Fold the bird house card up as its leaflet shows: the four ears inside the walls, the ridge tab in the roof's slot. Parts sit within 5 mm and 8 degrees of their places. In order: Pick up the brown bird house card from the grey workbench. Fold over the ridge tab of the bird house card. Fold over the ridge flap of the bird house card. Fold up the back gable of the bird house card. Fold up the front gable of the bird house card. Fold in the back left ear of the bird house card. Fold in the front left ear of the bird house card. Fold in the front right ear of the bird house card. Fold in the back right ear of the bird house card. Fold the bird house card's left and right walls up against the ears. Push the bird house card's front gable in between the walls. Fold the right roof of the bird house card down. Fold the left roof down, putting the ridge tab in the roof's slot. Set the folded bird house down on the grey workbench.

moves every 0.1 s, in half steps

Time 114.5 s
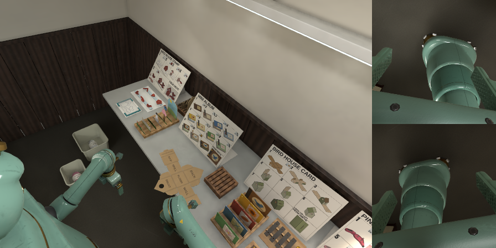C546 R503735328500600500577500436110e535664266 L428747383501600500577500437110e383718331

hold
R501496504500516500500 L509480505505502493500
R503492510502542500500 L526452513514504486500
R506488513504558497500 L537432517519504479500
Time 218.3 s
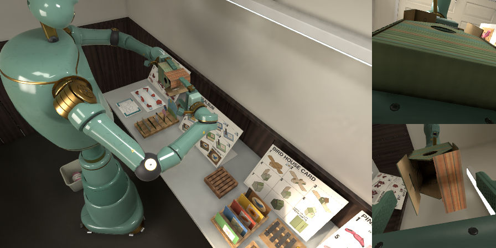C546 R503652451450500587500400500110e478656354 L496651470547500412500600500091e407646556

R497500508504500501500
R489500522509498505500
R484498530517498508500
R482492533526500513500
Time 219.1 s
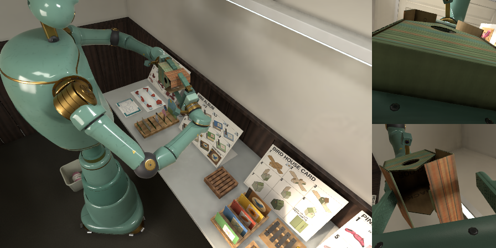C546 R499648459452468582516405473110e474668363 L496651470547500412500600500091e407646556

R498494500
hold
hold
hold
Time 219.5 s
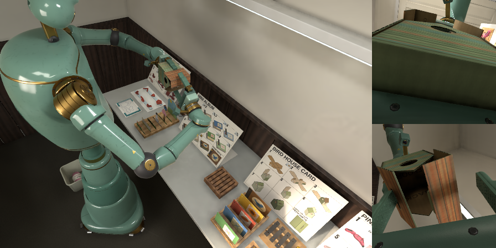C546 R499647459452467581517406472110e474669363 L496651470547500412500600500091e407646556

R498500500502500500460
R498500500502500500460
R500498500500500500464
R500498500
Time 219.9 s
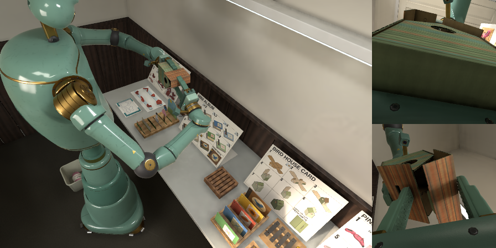C546 R499647459452467581517406471061e474669363 L496651470547500412500600500091e407646556

hold
hold
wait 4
R496502503
R493508507
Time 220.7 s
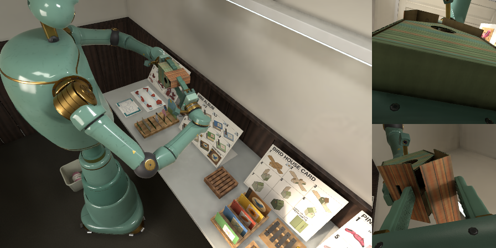C546 R498648459452467581517406471056e474669363 L496651470547500412500600500091e407646556

R492514513
R490516515
R490516515
R490516515498500498500
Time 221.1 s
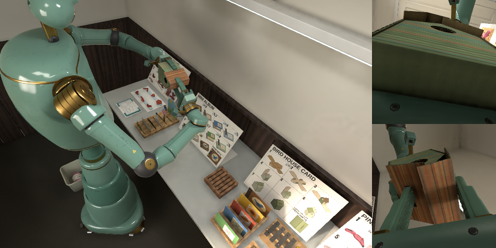C546 R496651462452467581517406471056e474671365 L496651470547500412500600500091e407646556

R492518513496500497500
R492516513494500497500
R493514511489500495500
R497508504485500492500
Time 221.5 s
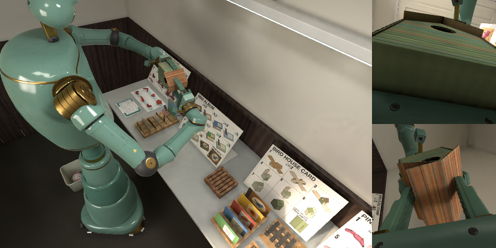C546 R495654465451473583514404477056e474670366 L496651470547500412500600500091e407646556

R500502498482502488500
R501500496480502488500
R499502494478500487500
R501502494472498484500
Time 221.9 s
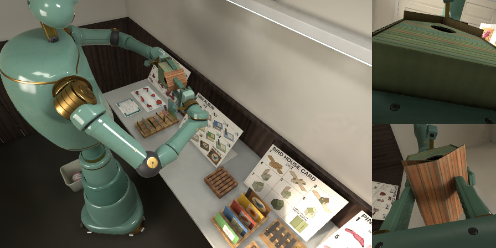C546 R496655464450488586506401490057e477665362 L496651470547500412500600500091e407646556

R501500494467498482500
R501498494467500480500
R501498494467500480500
R501498494467500480500
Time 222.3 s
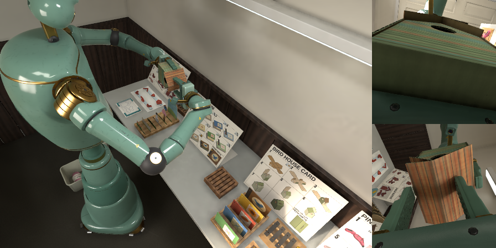C546 R497654462450519585491402516056e481654358 L496651470547500412500600500091e407646556

R501498494469500482500
R501498494472500484500
R501498496480500488500
R500500498491500493500
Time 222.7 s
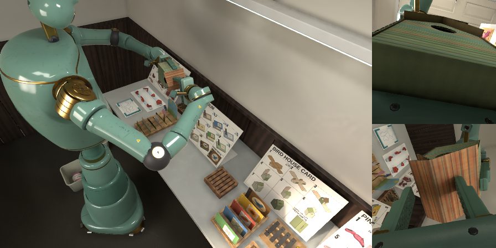C546 R497654461453538580481407533056e485646357 L496651470547500412500600500091e407646556

hold
hold
R498500502500500500482
hold
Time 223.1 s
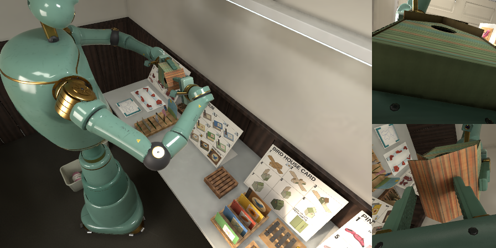C546 R497654461454538580480408533052e485646357 L496651470547500412500600501091e407646556

hold
hold
R498504500498500500500
R496498503
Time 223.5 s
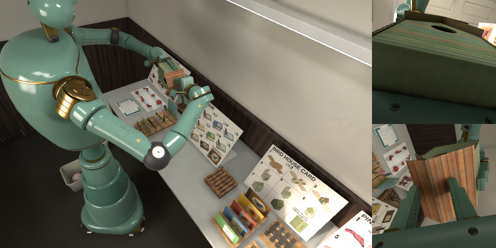C546 R497653461454538580481407533039e485646357 L496651470547501412500600501091e407645556

R493492507500500500500
R491492509513498506500
R491496509526498515500
R495500507531498520500
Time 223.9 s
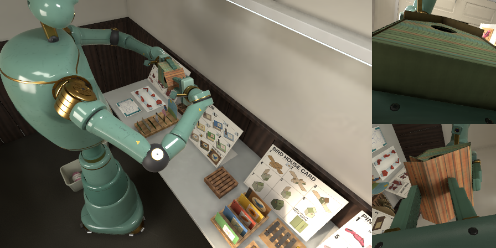C546 R496652462451525584487403522039e484649358 L495650470547500412500600500091e407646556

R497502506533500520500
R497502506531500518500
R495500507526500515500
R495500507520500512500
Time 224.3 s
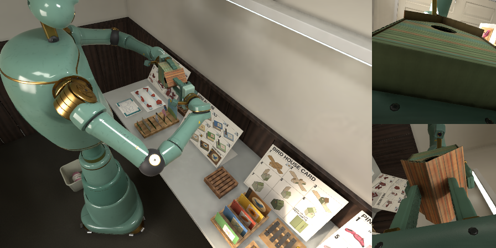C546 R496652463449502586499400501039e480658359 L496650470547500412500600500091e407646556

R497500504515502510500
hold
R498498500504500501500
R500496498
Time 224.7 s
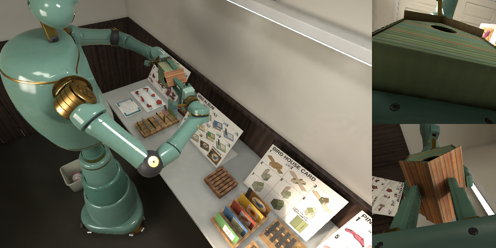C546 R496652463450496586502400496039e478661360 L496650470547500412500600500091e407646556

R503492494
R508492487498500500500
R513496476496500499500
R519500463493500495500
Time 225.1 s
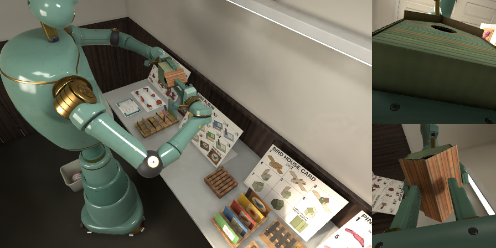C546 R498652459450498586501400498038e479659358 L496650470547500412500600500091e407646556

R524500454493500495500
R518498467
hold
hold
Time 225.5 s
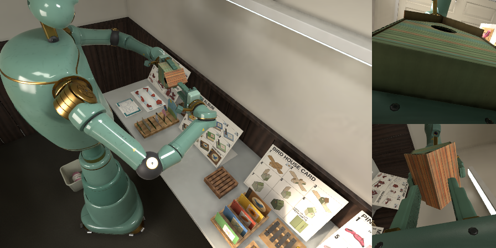C546 R501652454450501587500400501038e479656355 L496651469547500412500600500091e407646556

hold
R498500500
R496500499500500500540
R488500500498500498540
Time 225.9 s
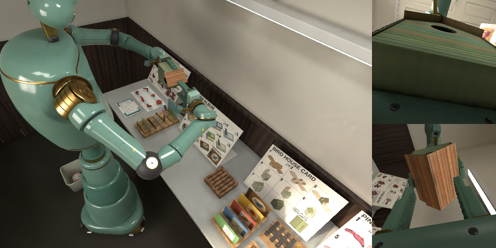C546 R501652454450501586500400501053e479656355 L496651470547500412500600500091e407646556

R478500503496498499540
R476500515498498498522
R477500527498500500500
R473500544
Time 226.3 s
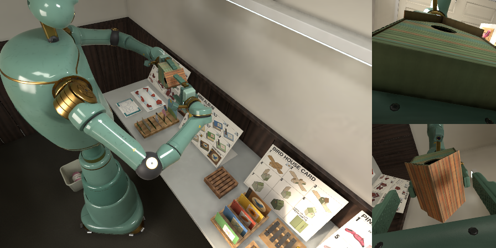C546 R496652458449503586499400503100e478657355 L496651470547500412500600500091e407646556

R467500555
R463500559
R463502557
R471500544
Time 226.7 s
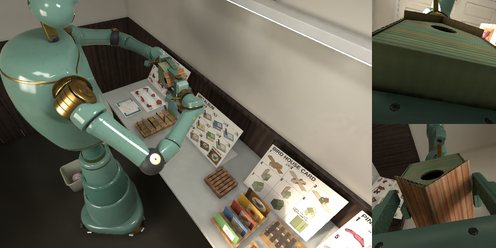C546 R489652471449503586499400503100e480660361 L496651470547500412500600500091e407646556

R482500529
R492500513
hold
R498498500
hold
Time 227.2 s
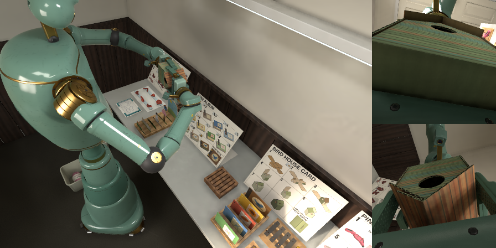C546 R487652473449503586499400503100e480661364 L496651470547500412500600500091e407646556

R500500500500500500497
R500500500500500500496
hold
R498498498500500500497
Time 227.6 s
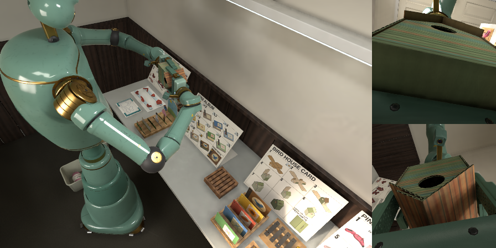C546 R487652473449503586499400503094e480661364 L496651470547500412500600500091e407646556

hold
R500500500500500500497
hold
R500502500
hold
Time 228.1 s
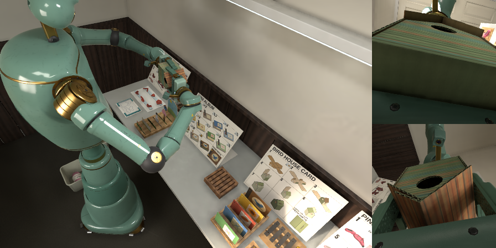C546 R487652473449503586499400503092e480661364 L496651470547500412500600500091e407646556

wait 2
L498498500500500500519
hold
R500502500500500500497
R498498498500500498509
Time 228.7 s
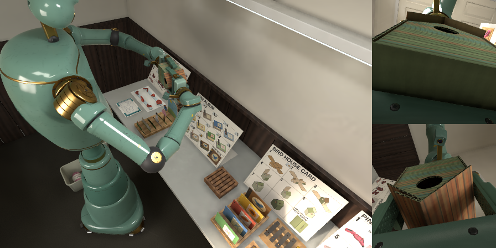C546 R487653473449503586499400503091e480661364 L496650470547500412500600500110e407646556

R500498498 L497500504
R501498494500500500500 L490500515
R507500489 L482500529
R511498478 L475498542
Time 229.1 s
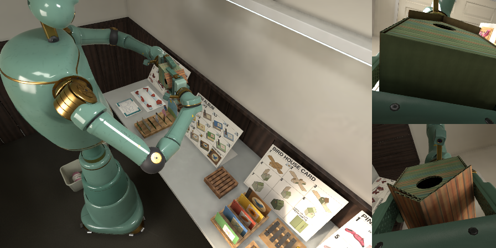C546 R488652472449503586499400503091e480661363 L494651473548500412500600500110e405646558

R516498470 L474498548
R523498459 L474500546
R521514459494500497500 L477500539
R511556472478502489500 L480500535
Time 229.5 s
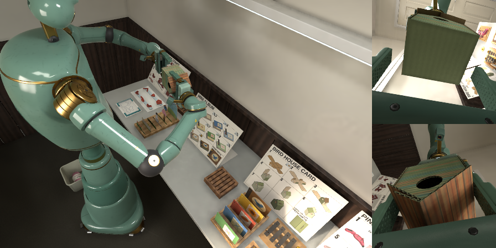C546 R492652465450504586498400503091e479659358 L489651482548500412500600500110e397645563

R498594488465502480500 L485500526
R495608495459502479500 L492498513
R495610495457502477500 L497498504
R497608492459502477500
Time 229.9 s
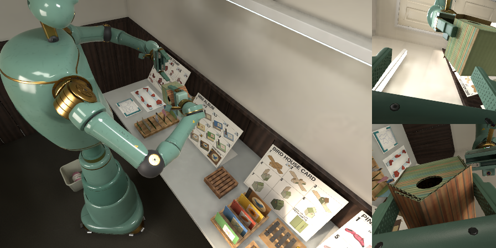C546 R492675462453535581484406531091e480655356 L487651486548500412500600500110e394645564

R497606490459502477500
R496606488459504477500
R496606488459504477500
R498606488459502477500
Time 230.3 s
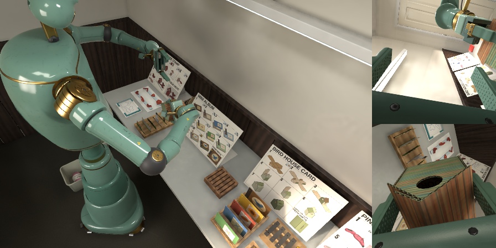C546 R491698460463564567471423557091e482654358 L487651486547500412500600500110e394645564

R498604488457502477500
R498602486457504477500
R498602486459504477500
R498602486459502477500
